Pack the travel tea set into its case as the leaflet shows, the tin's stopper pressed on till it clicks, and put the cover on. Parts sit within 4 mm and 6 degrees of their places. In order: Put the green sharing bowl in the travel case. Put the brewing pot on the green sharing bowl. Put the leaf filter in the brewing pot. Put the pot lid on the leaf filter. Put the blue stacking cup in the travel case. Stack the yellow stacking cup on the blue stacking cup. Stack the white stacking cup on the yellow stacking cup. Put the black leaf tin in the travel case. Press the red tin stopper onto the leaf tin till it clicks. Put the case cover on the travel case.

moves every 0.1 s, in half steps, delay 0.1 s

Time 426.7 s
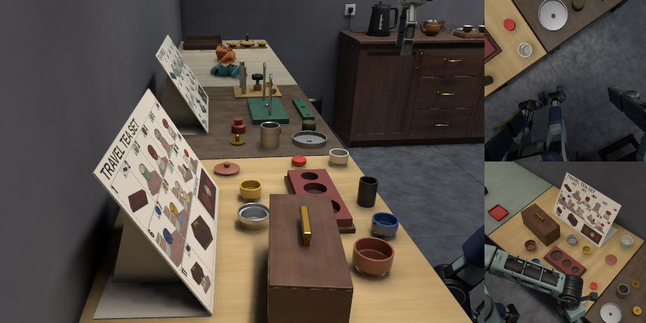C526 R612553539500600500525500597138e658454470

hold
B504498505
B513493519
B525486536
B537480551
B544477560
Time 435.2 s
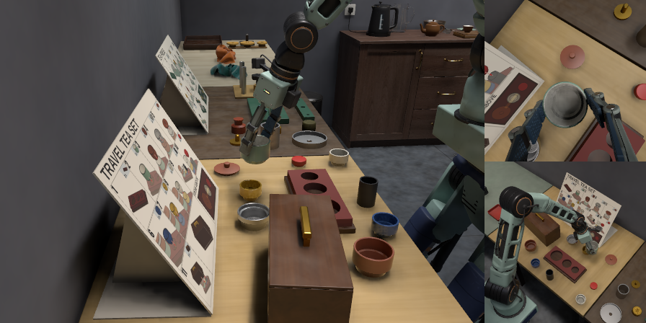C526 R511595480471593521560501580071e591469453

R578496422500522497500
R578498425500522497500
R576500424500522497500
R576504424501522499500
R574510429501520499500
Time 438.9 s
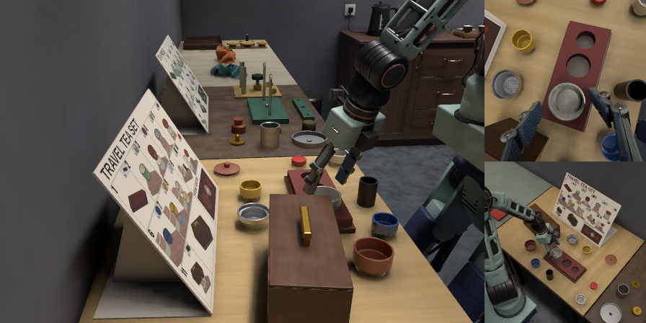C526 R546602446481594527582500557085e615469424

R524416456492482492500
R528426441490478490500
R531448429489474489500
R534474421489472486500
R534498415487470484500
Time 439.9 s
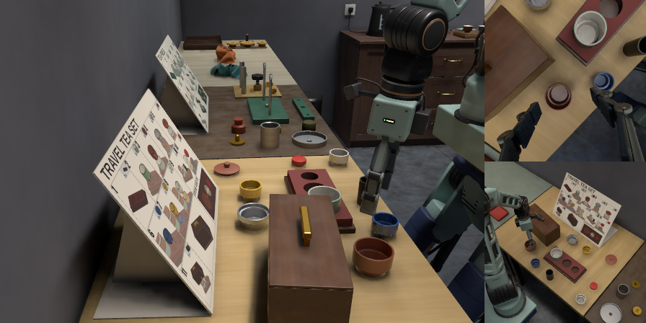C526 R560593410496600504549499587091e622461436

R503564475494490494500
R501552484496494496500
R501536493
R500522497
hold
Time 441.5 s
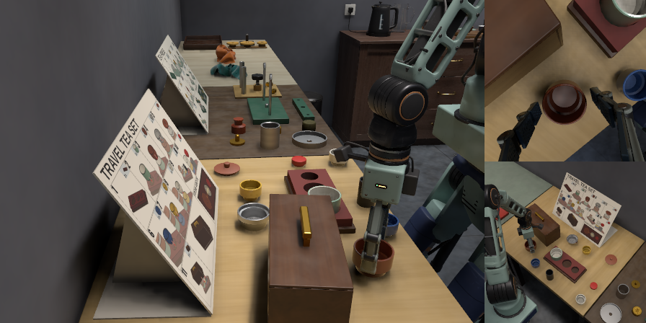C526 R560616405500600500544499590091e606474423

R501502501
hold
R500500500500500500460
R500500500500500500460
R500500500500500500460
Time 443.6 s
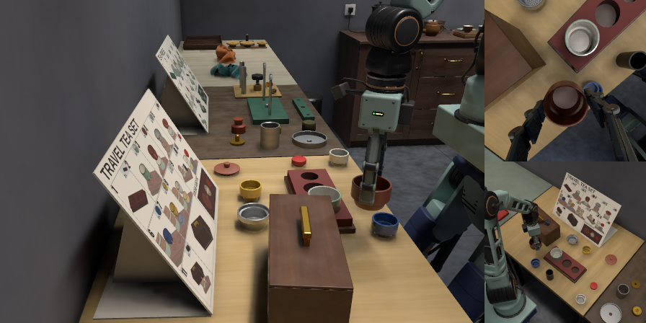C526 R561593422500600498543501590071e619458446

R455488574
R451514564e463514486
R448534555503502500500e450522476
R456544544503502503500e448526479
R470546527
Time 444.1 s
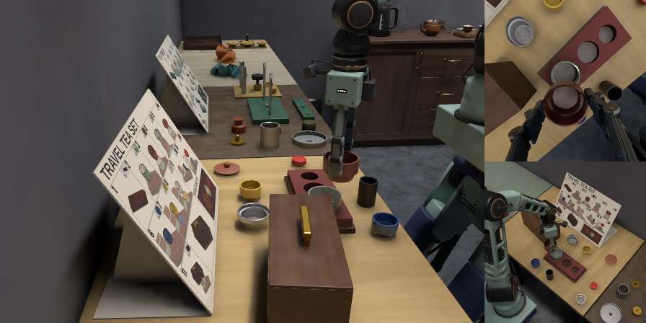C526 R549590443501600499543500590071e612459448

R487538513
R496526504
R500514500
hold
hold
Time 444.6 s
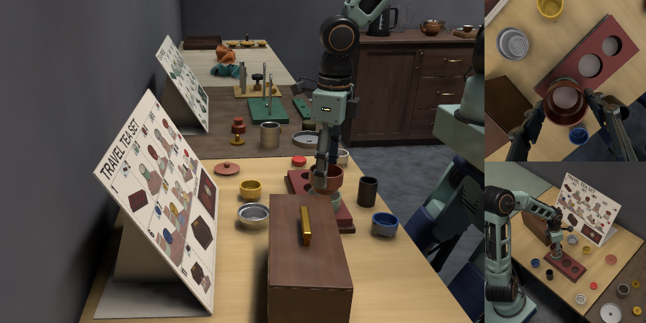C526 R545599447500600500544500590071e604464445

hold
R499506499
R499512499
R499518499
R501524499
R503522500
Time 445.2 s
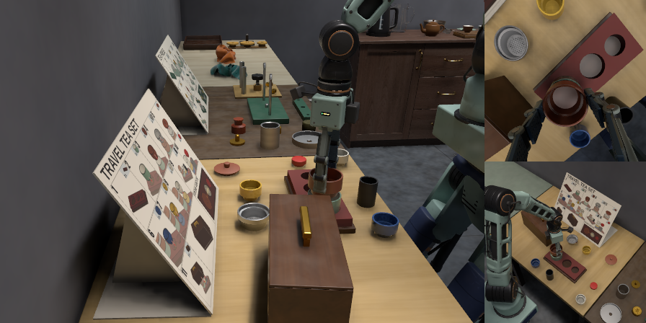C526 R545601447500600500544500590071e602465444

R500518500
R500510500
hold
hold
R500502500500500500514
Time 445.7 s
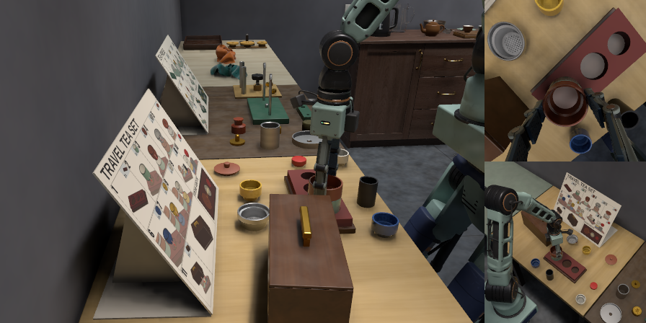C526 R545605447500600500544500590071e600466443

hold
hold
hold
R500494500
R500486500
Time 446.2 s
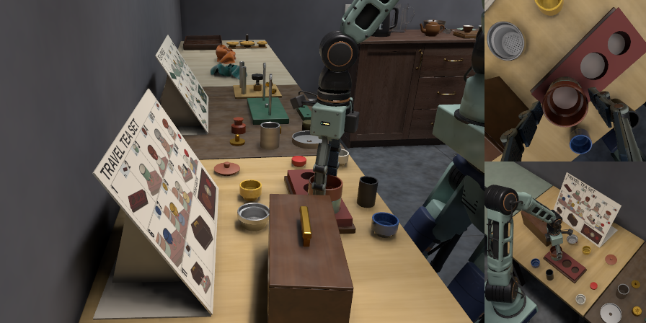C526 R545605447500600500544500590085e600467443

R500472500
R500458500
R489452500
R472458500
R448466499500502500503
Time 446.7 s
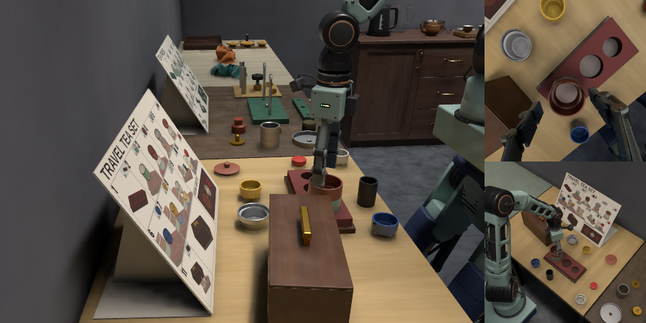C526 R543595447500600500544500590085e605463446

R425472499
R408480499501502499504
R401492494499502499500
R405512490
R411536490499502501500
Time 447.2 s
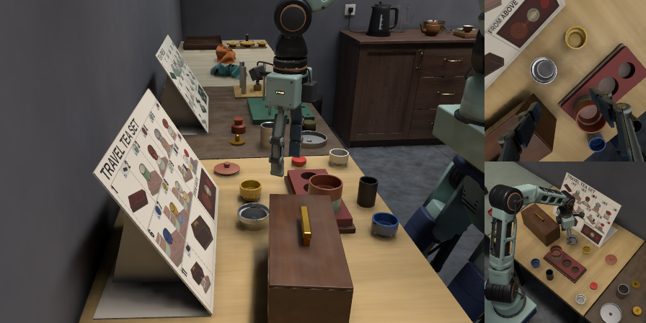C526 R523590446501600500545500589089e595469444

R429556489
R452568486500498503500e450556479
R476566487500496503500
R492558489
R497542494500498503500
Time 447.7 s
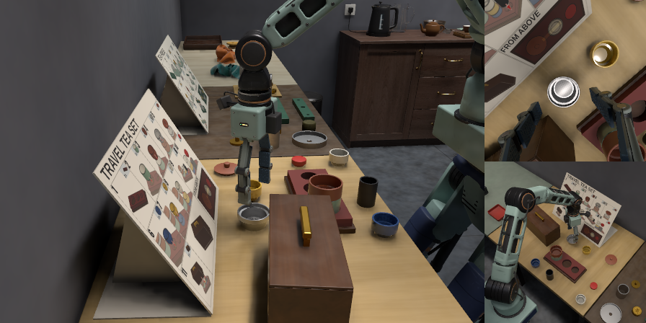C526 R507605443501600500544499590089e579485439

R499526499
R500514500
hold
hold
hold
R501510501
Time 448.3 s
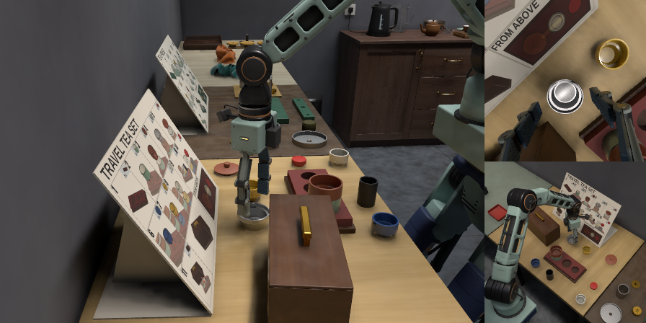C526 R507611443500600500544500590089e577488438

R501518501
R500524500
R500526500
R501520501
R500510500
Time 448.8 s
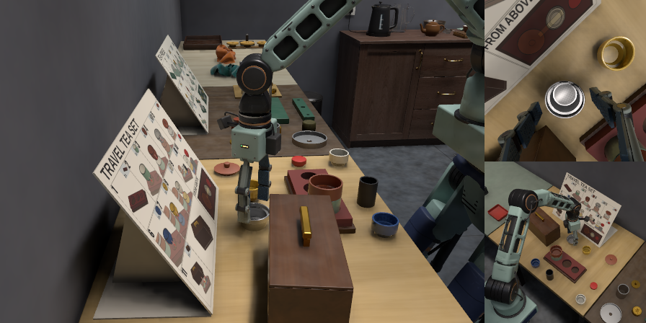C526 R507615443500600500544500590089e575490438

R500504500
hold
hold
R500500500500500500460
R500500500500500500460
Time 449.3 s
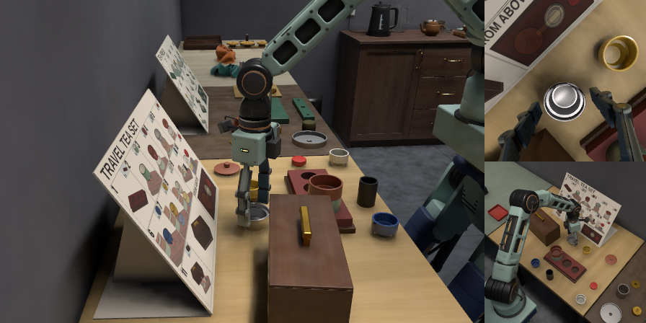C526 R507617443500600500544500590089e574491438

R500500500500500500460
R500500500500500500460
R500500500500500500460
R500500500500500500490
R500500500500500500490
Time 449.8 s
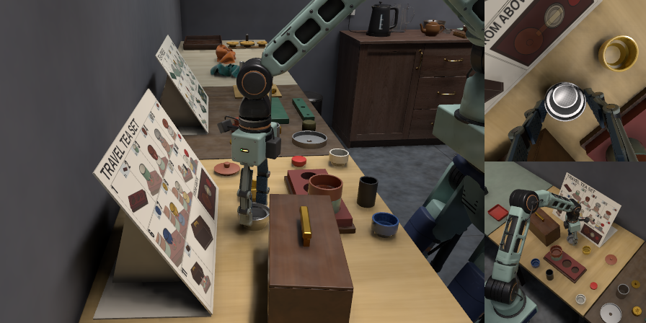C526 R507617443500600500544500590071e574491438

R500492500500500500490
R500480500
R499460501500502500500
R499442504
R501422507499504499500
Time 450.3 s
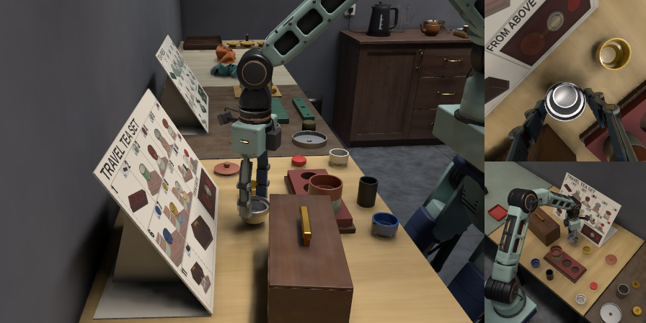C526 R507611443500600500545500590070e576489438

R510412510
R531412508500502497500
R554426508
R575444507
R591458508500498500500
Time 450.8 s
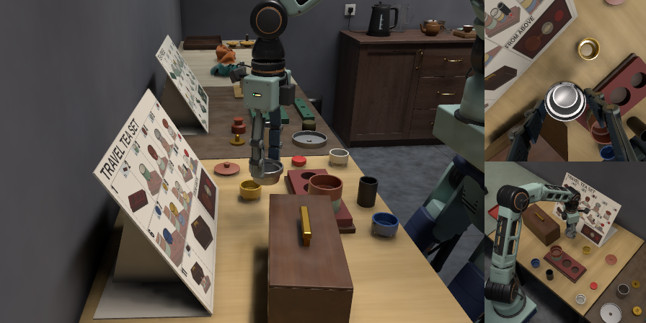C526 R513591445501600499546500589070e588475442

R598474507
R598488504501498499500
R583502504e557470511
R569510504501498499500
R548522503
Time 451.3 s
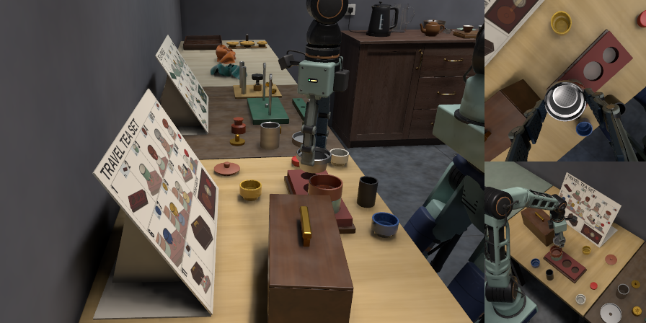C526 R540585447500600499545501589070e608461448

R524528501501498499500
R508526500
R503518500
R501510501
R500502500
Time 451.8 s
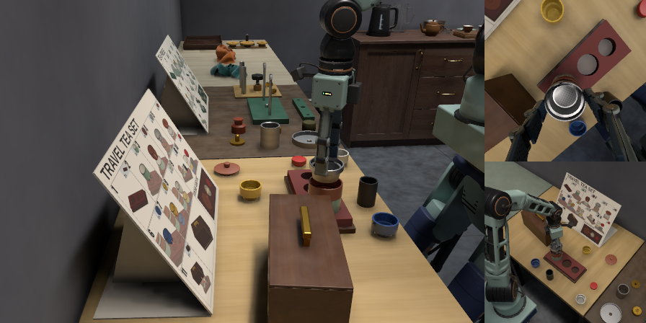C526 R545591447500600500544500590070e609461448

hold
hold
R501506499
R503514497
R501524499
R500528500
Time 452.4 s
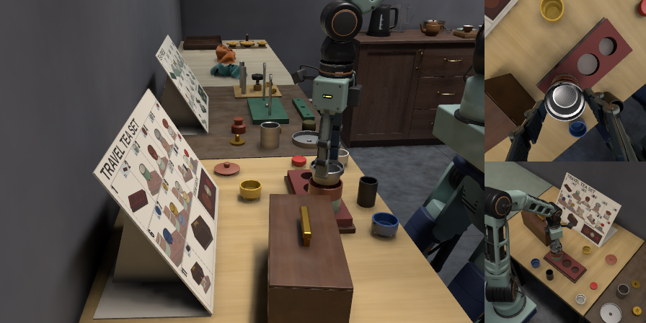C526 R545593447500600500544500590070e608461447

R500526500
R500522500
R501512501
hold
hold
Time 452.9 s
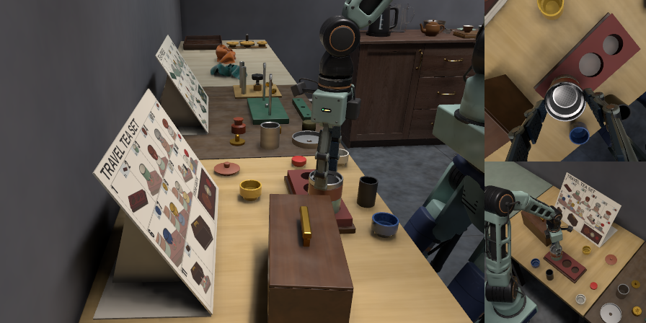C526 R545599447500600500544500590070e604464445

hold
R499500499500500500514
hold
R500500500
hold
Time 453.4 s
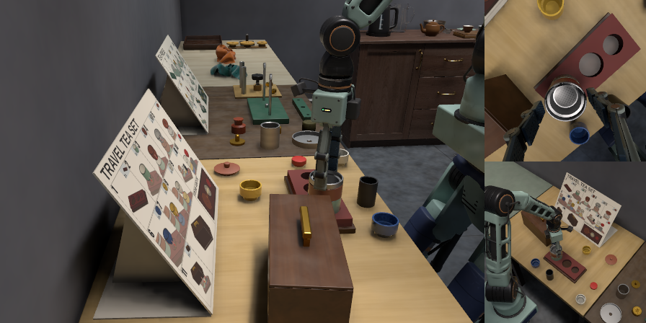C526 R545599447500600500544500590079e604464445

hold
R500490500
R499480501
R494468506
R486462514500500500497
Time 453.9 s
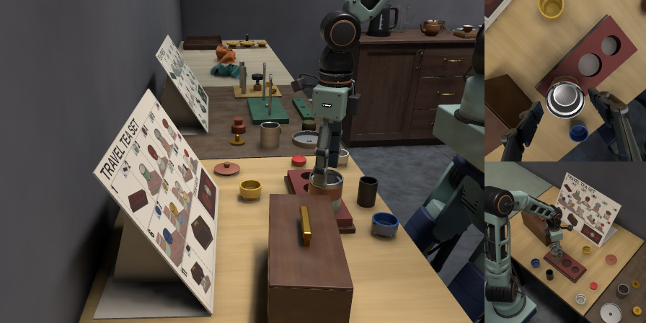C526 R545596447500600500544500590085e606463446

R466468534500496500500
R448480555500494500486
R435496571500494500500
R428506578500494500481
R427514579500494500500
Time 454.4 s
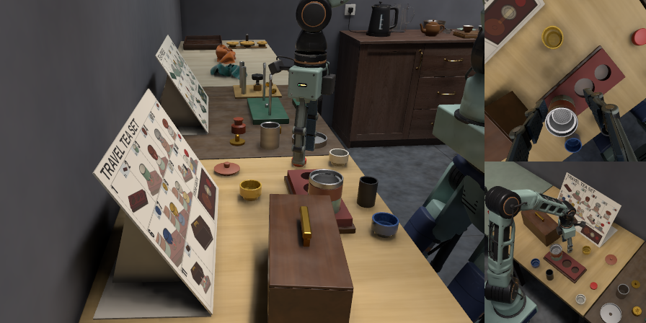C526 R533590460500600500540500592067e602463450

R428518581500494500480
R429520579501494501500
R431522578501494501491
R429524579500494503500e436550530
R429528576500494503500
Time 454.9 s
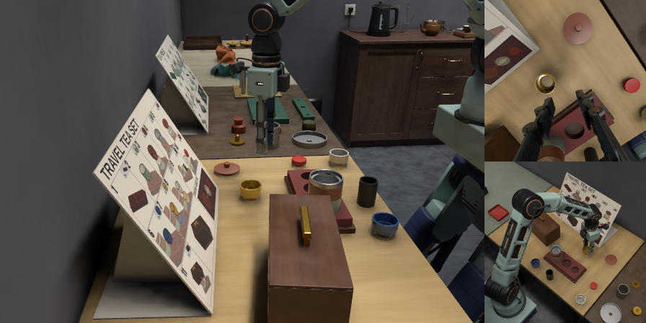C526 R513595482501600500535500594042e583474457

R429530576501494501500
R432532576501494501500
R441536568500494503500
R448540558500496503500
R459542544500496503500
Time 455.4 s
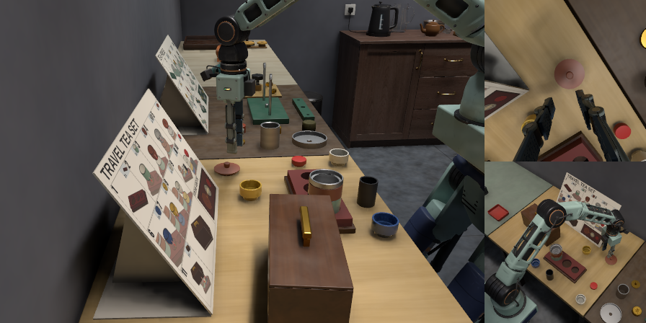C526 R497603501501600500530500596042e566491469

R475540525
R487528513
R496520504
R499510499
R501504499
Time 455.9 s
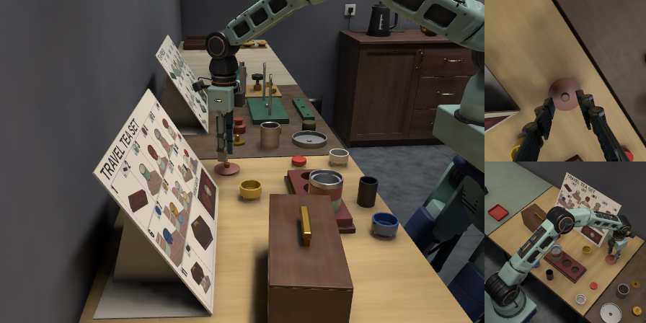C526 R490612508500600500528500596042e560501475

hold
hold
R501508499
R503518500
R503526500
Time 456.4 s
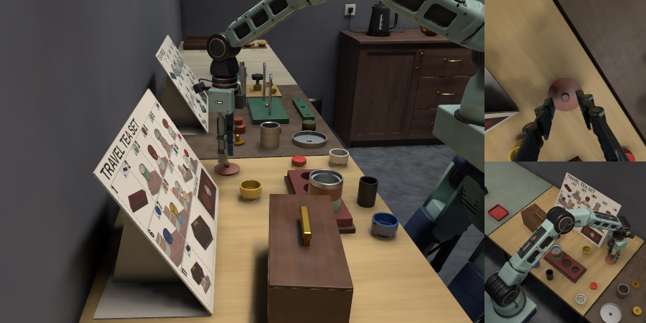C526 R490613508500600500528500596042e560501474

R501528501
R500520500
R500510500
hold
hold
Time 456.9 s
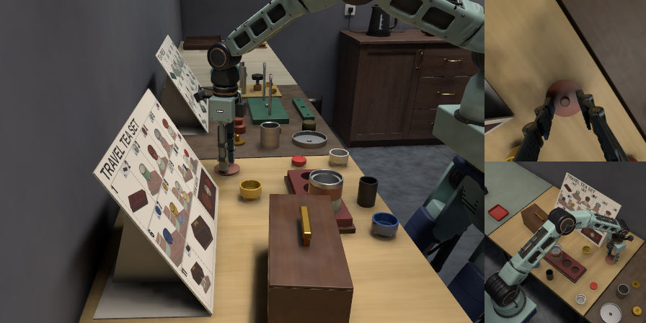C526 R491619508500600500528500596042e559504475

R500500500500500500460
R500500500500500500460
R500500500500500500460
R500500500500500500466
hold
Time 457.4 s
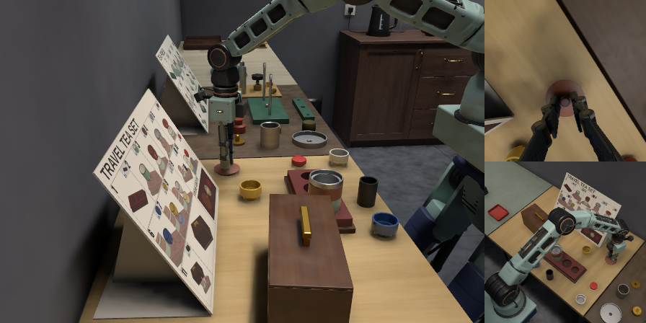C526 R491619508500600500528500596022e559504475

hold
hold
hold
R500498500
R500490500
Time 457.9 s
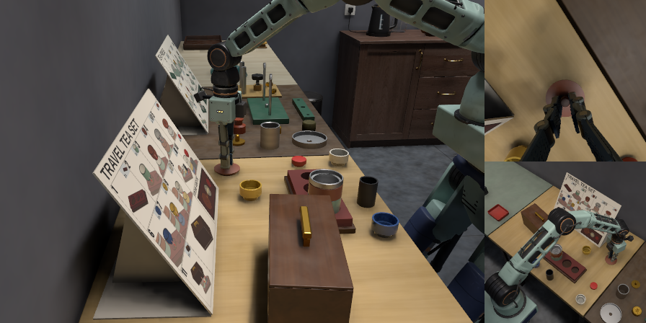C526 R491619508500600500528500596015e559504475

R501478499
R511462489
R521446476
R537438458
R552438442
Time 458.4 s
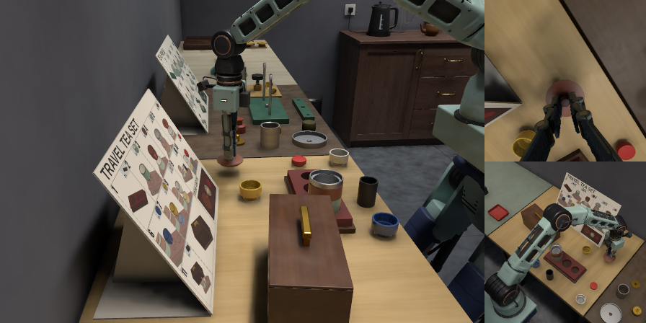C526 R494609504499600500528500596015e563497472

R559444432
R564448428e557436449
R566452428
R565454426
R565456426
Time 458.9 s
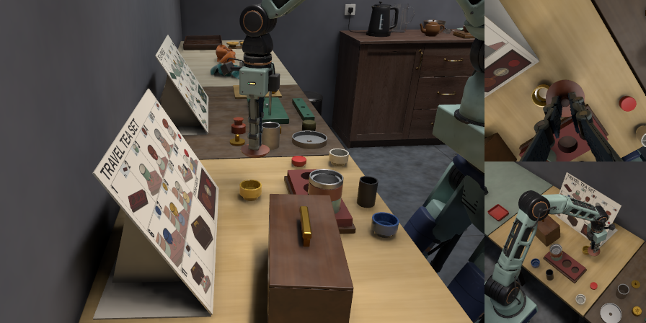C526 R511595485499600500528500596015e578478460

R568458424
R569460422500500497500
R569464425
R569472422
R569480422
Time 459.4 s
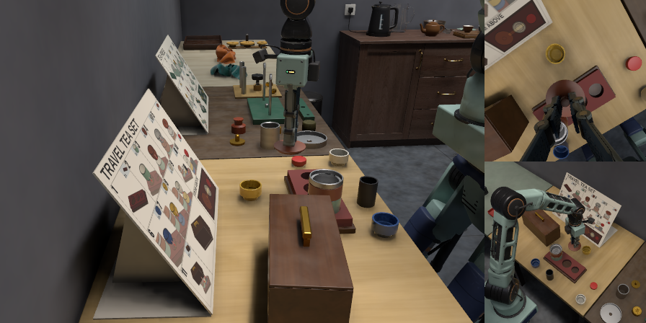C526 R530584464499600500528500596015e599464454

R565496429
R555512439
R540524455
R524532473
R513530487
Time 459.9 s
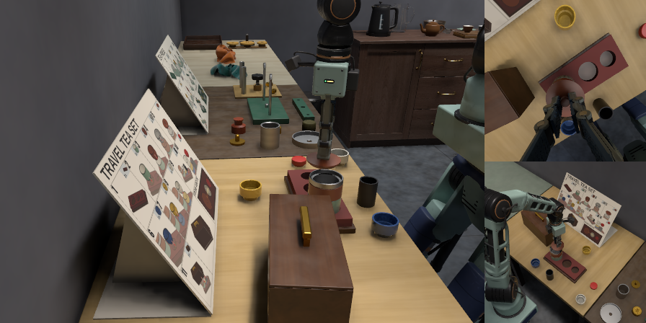C526 R543585449500600500528500596015e611459452

R503520497
R500510500
hold
hold
hold
R500502500
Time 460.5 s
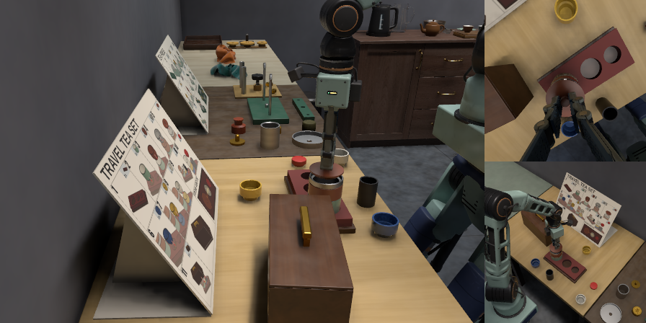C526 R545590447500600500528500596015e609460450

R500506500
R501512499
R500514500
R500512500
R500510500
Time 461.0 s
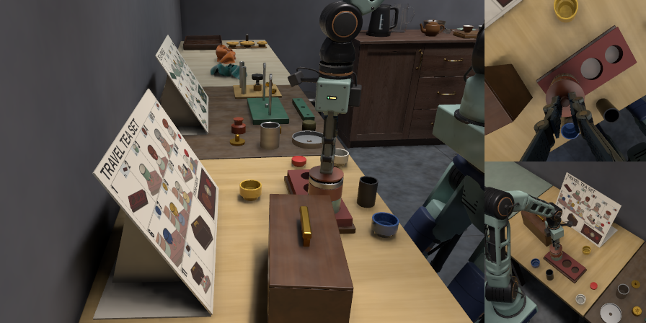C526 R545593447500600500528500596015e608461449

hold
hold
hold
R500500500500500500515
hold
hold
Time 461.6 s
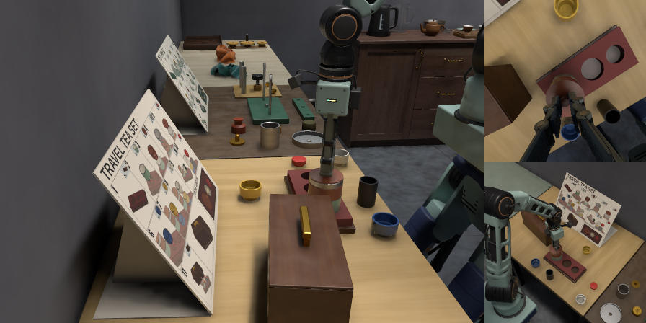C526 R545594447500600500528500596016e607461449

hold
hold
hold
R500496500
R500486500
R503474500500498500500
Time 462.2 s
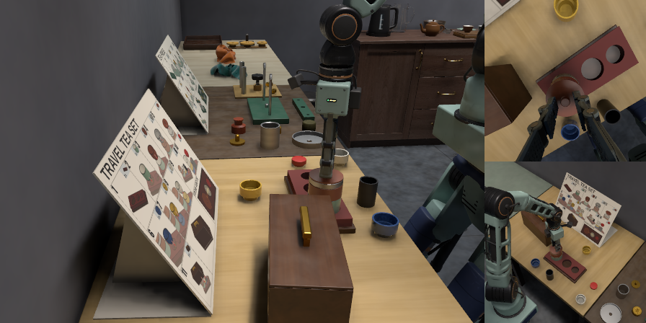C526 R545594447500600500528500596031e607461449

R508464497500496500500
R521468493500490500505
R537482489500482500500
R551496483500474500523
R561506479501468499500
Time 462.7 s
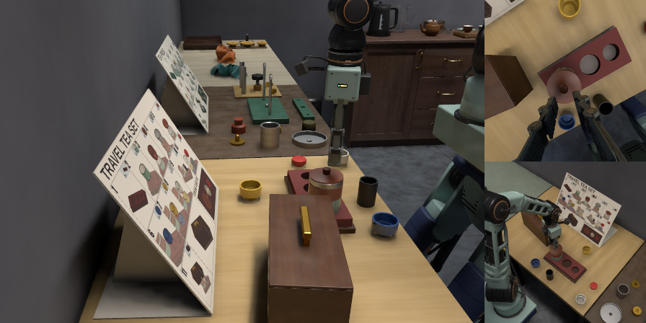C526 R548587446500600500522500597031e614457453

R566518476501464499540
R564526476500464500500
R558534476499464499535
R548542475499464499500
R538548476500466500500
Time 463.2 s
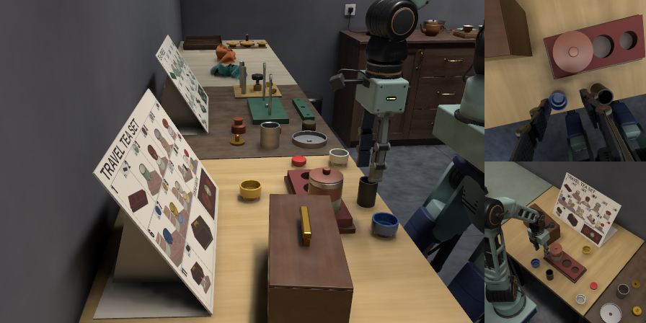C526 R565591440500600500491500600056e621455456

R534552477500468500500
R527550482500474500500
R517550486500482500500
R508540492499488499500e470518470
R503526497
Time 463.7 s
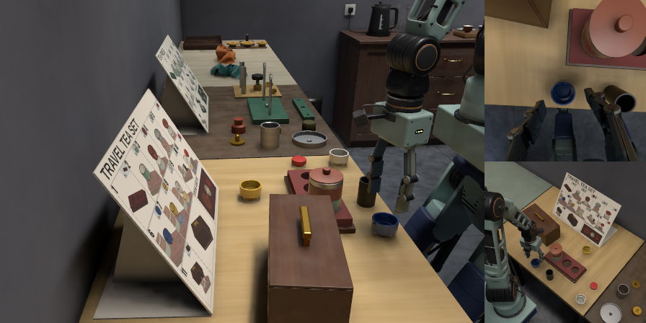C526 R574604434500600501463499593072e614459448

R501514499
R501506501
hold
hold
hold
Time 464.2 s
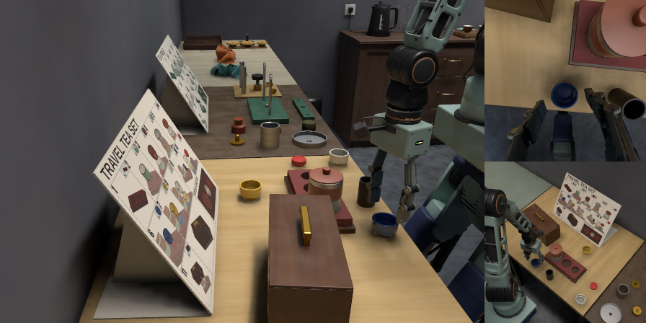C526 R575610433500600500459500591072e611461445

R499510499
R497520497
R496528499
R497530500
R500522500
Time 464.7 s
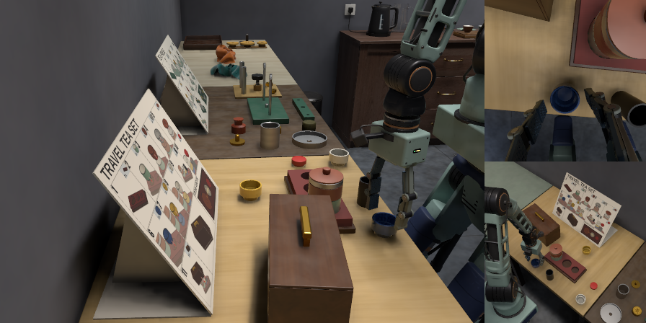C526 R575614433500600500459500591072e607463443

R500512500
hold
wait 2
R500500500500500500460
R500500500500500500460
R500500500500500500460
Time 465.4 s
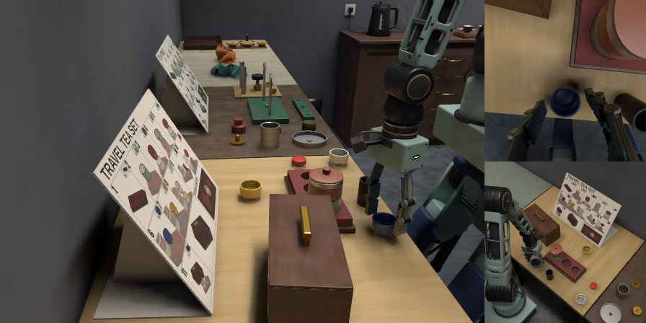C526 R575617433500600500459500591072e604465442

R500500500500500500460
R500500500500500500460
R500500500500500500490
R500500500500500500490
R500500500500500500490
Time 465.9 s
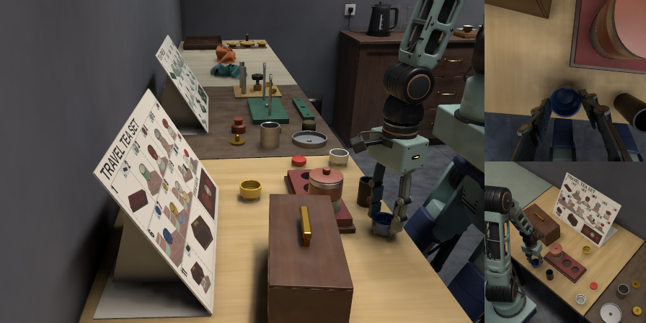C526 R575617433500600500459500591053e604465442

R500496500
R500486500
R500470503500498500500
R499454510500494500500
R496438524501486499500
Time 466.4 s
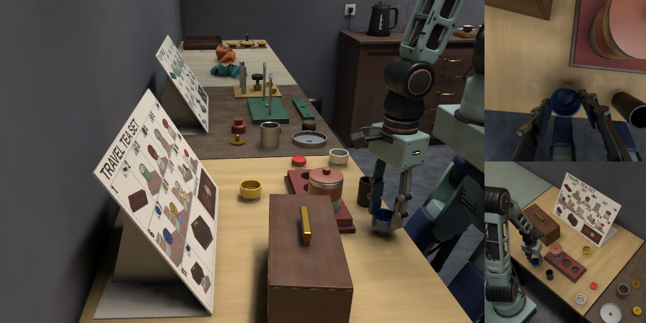C526 R574614433500600500459500591052e607463443

R493426541501476499500
R489426554503470497500
R482434564503468497500
R477452568503466497500
R475470574504464499500
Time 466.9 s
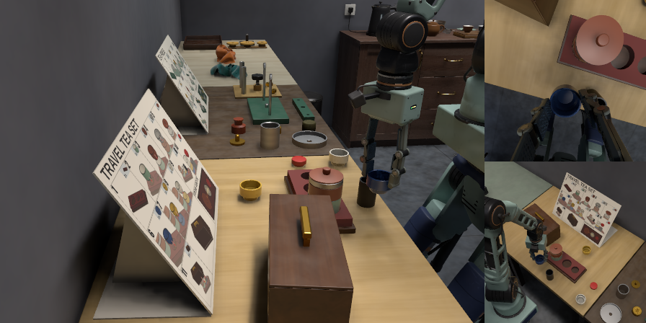C526 R573597443501600500442500581052e621455459

R468484575504464499500
R462498572504466499500
R452508565503466500500
R443514557501464501500
R436522538499466501500
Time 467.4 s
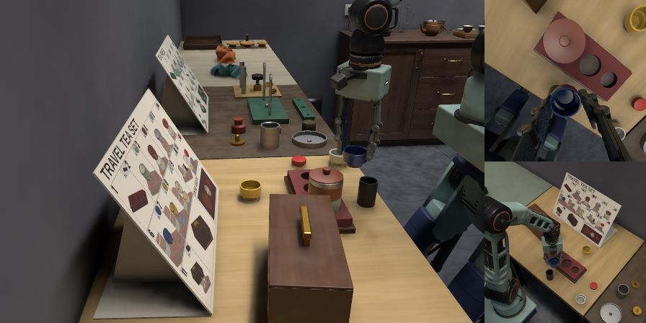C526 R562591464502600503417501555052e618455464

R428532518497468503500
R434538499497472503500
R448544487497478503500
R469546486497488503500
R489546492e462522490
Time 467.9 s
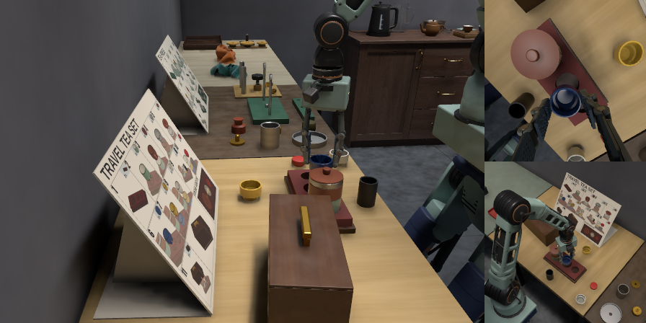C526 R545601469501600501405501530052e599462462

R497538497e473518490
R501528499500500503500
R500516500
hold
R500500500
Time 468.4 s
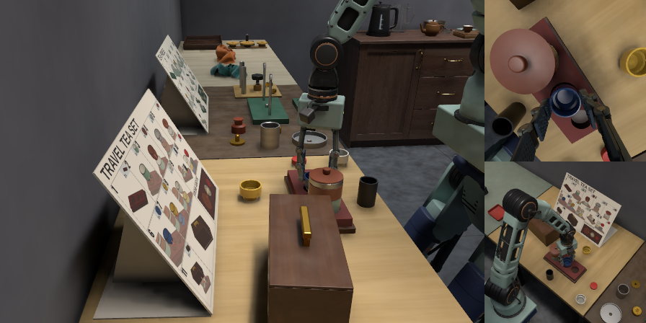C526 R544610467500600500404500528052e592467461

hold
hold
R501500499
R503502497
R501506496
R500508497
